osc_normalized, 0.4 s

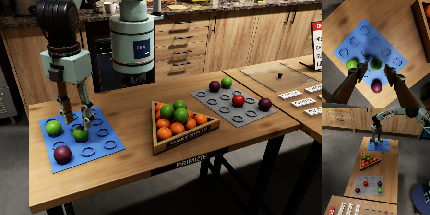R 799 -628 90, 0 0 -100, 85 53 0, 67. Base. Camera 1545 -789 591, -70 47 -53, 55 84 2

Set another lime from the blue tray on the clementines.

[0.004, -0.003, -0.220, 0.000, 0.000, 0.000, 0.23, 0.000, 0.000, 0.000]
